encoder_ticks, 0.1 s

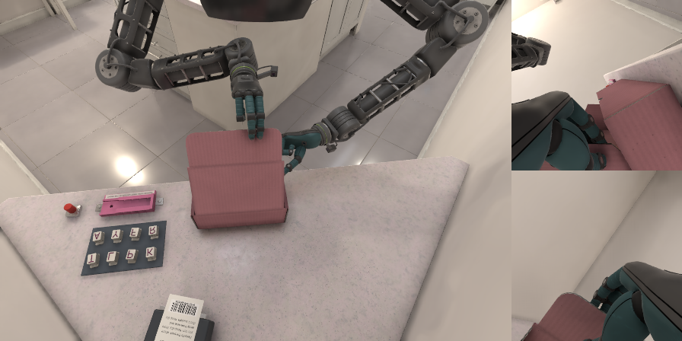R joints 45 28 -78 127 -34 -84 75, 496 16 252, 76 9 -64, 63 9 77, 36, tips 15 21 124, 24 72 125, 6 72 125, -10 40 66. L joints 59 59 -102 112 66 22 -93, 502 85 118, 92 -38 -13, 38 92 0, 0, tips 14 -40 123, 23 -54 125, 6 -54 125, -10 -43 56. Torso joints 386. Base. Camera 870 33 666, -55 -2 -83, -4 100 0
2564,2361,1160,3488,1661,1095,2907,36,15,21,124,24,72,125,6,72,125,-10,40,66,2723,2720,888,3321,2801,2297,994,0,14,-40,123,23,-54,125,6,-54,125,-10,-43,56,386,0,0,2048

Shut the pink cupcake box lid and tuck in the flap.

2562,2365,1161,3489,1662,1098,2909,37,15,21,124,24,73,125,6,71,125,-10,40,66,2724,2717,887,3318,2800,2294,994,0,16,-50,120,22,-45,121,6,-52,124,-10,-43,56,386,0,0,2048
